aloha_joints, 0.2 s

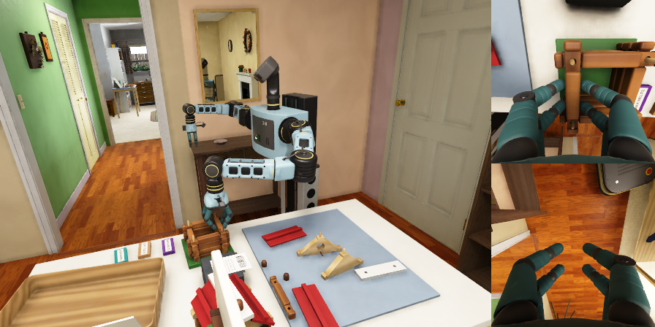R joints 95 109 -87 108 91 -98 -76, 310 -539 159, 0 0 -100, 26 96 0, 26, tips 18 -21 131, 19 21 131, -19 22 131, -19 -21 131. L joints 74 58 -73 91 -99 93 23, 513 315 100, 2 0 -100, 99 -16 2, 20, tips 18 18 130, 19 -19 131, -19 -19 131, -19 18 130. Torso joints 656. Base. Camera 831 1173 674, -43 -83 -36, -88 48 -5
[1.288, 1.008, -1.270, 1.596, -1.732, 1.615, 0.404, 0.18, 0.018, 0.018, 0.130, 0.019, -0.019, 0.131, -0.019, -0.019, 0.131, -0.019, 0.018, 0.130, 1.656, 1.902, -1.524, 1.885, 1.582, -1.702, -1.320, 0.24, 0.018, -0.021, 0.131, 0.019, 0.021, 0.131, -0.019, 0.022, 0.131, -0.019, -0.021, 0.131, 0.656, 0.000, 0.000, 0.000]

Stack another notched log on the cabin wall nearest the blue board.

[1.289, 1.008, -1.270, 1.597, -1.733, 1.615, 0.405, 0.22, 0.018, 0.020, 0.131, 0.019, -0.021, 0.131, -0.019, -0.021, 0.131, -0.019, 0.020, 0.131, 1.657, 1.903, -1.523, 1.886, 1.582, -1.703, -1.320, 0.24, 0.018, -0.021, 0.131, 0.019, 0.021, 0.131, -0.019, 0.021, 0.131, -0.019, -0.021, 0.131, 0.656, 0.000, 0.000, 0.000]
